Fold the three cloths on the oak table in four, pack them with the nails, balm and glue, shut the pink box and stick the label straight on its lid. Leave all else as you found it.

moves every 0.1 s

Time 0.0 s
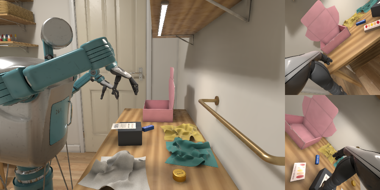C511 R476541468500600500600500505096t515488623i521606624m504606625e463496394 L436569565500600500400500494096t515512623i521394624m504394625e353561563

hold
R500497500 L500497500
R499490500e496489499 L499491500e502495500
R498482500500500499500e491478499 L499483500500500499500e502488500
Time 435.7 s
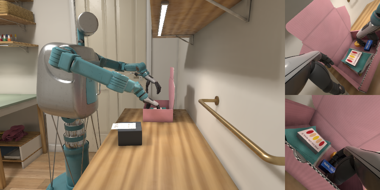C511 R517591526503600500600497494033t515523624i521571626m504571625e469527459 L519561581502600499408502540072t515497625i521409626m504410625e448513646

R500475499
R500469499e506483494
R500466499500499500500e506480493
R500466497500497500500e505480491
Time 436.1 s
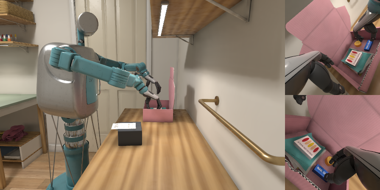C511 R517579525503600500600497494033t515523624i521571626m504571625e471520457 L519561581502600499408502540072t515497625i521409626m504410625e448513646

R499466493500496501500
R498468489500495501500
R496473483500492500500
R496478478500488500500
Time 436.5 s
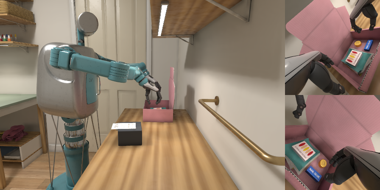C511 R517567522503600500600497500033t515523624i521571626m504571625e471513449 L519561581502600499408502540072t515497625i521409626m504410625e448513646

R496484476500488500500
R496490476500490500500
R496495481500492501500
R497497486500495501500
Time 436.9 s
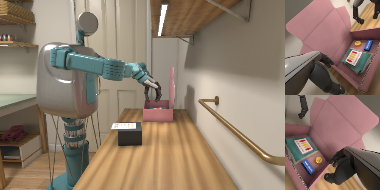C511 R515561511503600501598497518033t515523624i521571626m504571625e468510436 L519561581502600499408502540072t515497625i521409626m504410625e448513646

R499499493
R500500498499499500500
hold
R500500500500500500500
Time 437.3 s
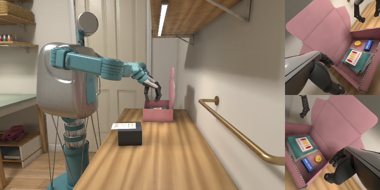C511 R514561510503600500598497520033t515523624i521571626m504571625e467510434 L519561581502600499408502540072t515497625i521409626m504410625e448513646

hold
B499504500
B497516500
B495531500
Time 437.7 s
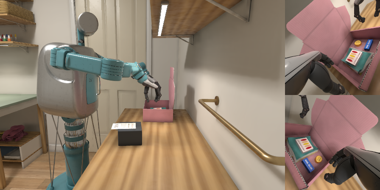C511 R514561511503600501598497520033t515523624i521571626m504571625e466510437 L519560583502600500408502540072t515497625i521409626m504410625e447513649

B493544501
B492548501
B492545500
B494534500
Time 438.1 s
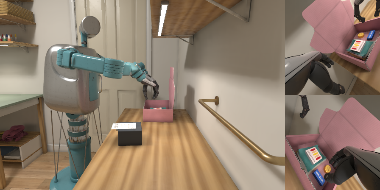C511 R512561530503600500598497520033t515523624i521571626m504571625e465510457 L517561601502600499408502540072t515497625i521409626m504410625e445513669

B497518500
hold
hold
hold
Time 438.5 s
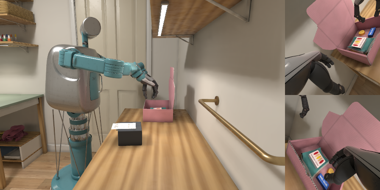C511 R512561537503600501598497520033t515523624i521571626m504571625e464510461 L516560608502600499408502540072t515497625i521409626m504410625e445513674

hold
hold
hold
R500499499 L500499499i500499500m500501500
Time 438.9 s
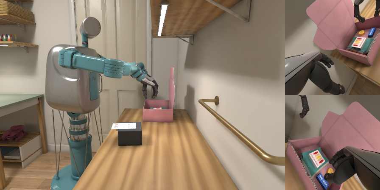C511 R512561537503600501598497520033t515523624i521571626m504571625e464510461 L516560608502600499408502540072t515497625i521409626m504410625e445513673

R500496493502501500500t500497500i500504499m500504500 L500496496498499500500t500494500i500505500m500506500
R500491485504501500500 L500491491496499501500t500489500i500511500m500512500
R500485476506502501500i500503500 L500485484494498502500t500489500m500512500
R500481470508502501500 L501481480492497502500t500490500i500511500m500505500
